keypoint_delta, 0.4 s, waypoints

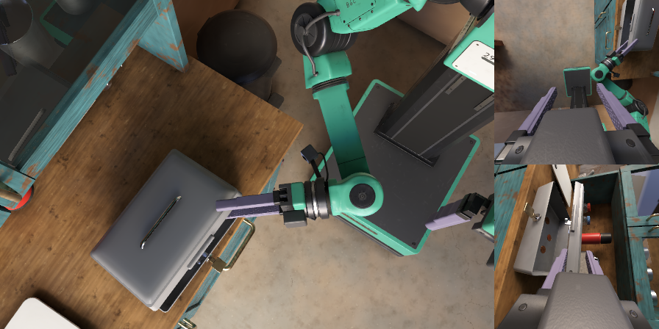R -33 867 117, -98 20 -9, -22 -96 16, 36. L 247 555 38, 0 100 0, -84 0 54, 80. Camera 996, 0 98 22, 100 0 0

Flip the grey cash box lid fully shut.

R507540496500495500502503498 L500500500500500500500501500
